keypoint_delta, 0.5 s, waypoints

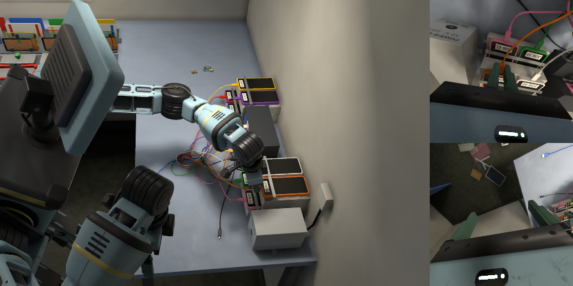R -76 802 413, 0 100 0, 7 0 100, 110. L 208 1070 775, 25 97 3, -12 0 99, 11. Base. Camera 1184, 5 74 67, 100 -7 0

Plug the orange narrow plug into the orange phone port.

R501500500 L504500501503500489501500511 B500500500
